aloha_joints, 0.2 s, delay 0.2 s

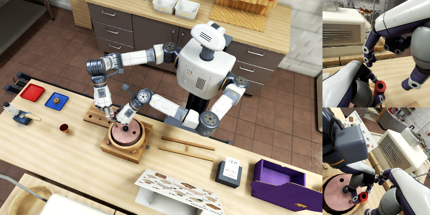R joints 87 45 -45 83 89 -96 -10, 590 -249 1198, 0 0 -100, 68 73 0, 67, tips 15 7 124, 24 88 125, 6 91 125, -10 40 66, -21 39 60. L joints 98 -2 -85 81 53 -67 119, 590 -237 1129, 13 -66 -74, -97 -22 3, 14, tips 15 -23 124, 16 -59 125, 6 -45 63, -10 -43 56, -22 -42 51. Torso joints 677. Base. Camera 937 243 2134, -46 -26 -85, -55 83 4
[1.714, -0.038, -1.475, 1.408, 0.922, -1.162, 2.077, 0.14, 0.015, -0.023, 0.124, 0.016, -0.059, 0.125, 0.006, -0.045, 0.063, -0.010, -0.043, 0.056, -0.022, -0.042, 0.051, 1.519, 0.780, -0.780, 1.454, 1.548, -1.677, -0.167, 0.70, 0.015, 0.007, 0.124, 0.024, 0.088, 0.125, 0.006, 0.091, 0.125, -0.010, 0.040, 0.066, -0.021, 0.039, 0.060, 0.677, 0.000, 0.000, 0.000]

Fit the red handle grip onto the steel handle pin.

[1.714, -0.039, -1.476, 1.406, 0.921, -1.161, 2.077, 0.00, 0.016, -0.035, 0.121, 0.018, -0.048, 0.121, 0.006, -0.045, 0.063, -0.011, -0.042, 0.056, -0.021, -0.042, 0.051, 1.519, 0.780, -0.780, 1.454, 1.548, -1.676, -0.168, 0.55, 0.015, 0.013, 0.124, 0.024, 0.080, 0.125, 0.006, 0.083, 0.125, -0.010, 0.040, 0.066, -0.021, 0.039, 0.059, 0.677, 0.000, 0.000, 0.000]
